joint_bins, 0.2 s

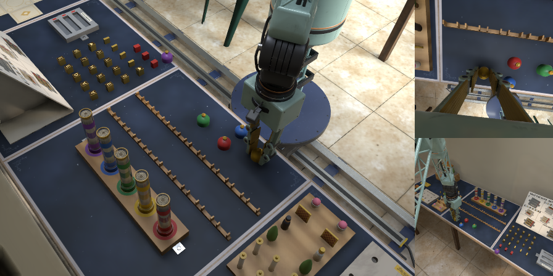R joints -30 53 111 1 16 30, 655 363 31, 0 0 -100, -1 -100 0, 35. Torso joints 224. Base. Camera 1202 711 896, -43 -43 -79, -75 66 5

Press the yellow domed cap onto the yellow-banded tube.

129 121 127 128 137 127 38 128 128 128 128
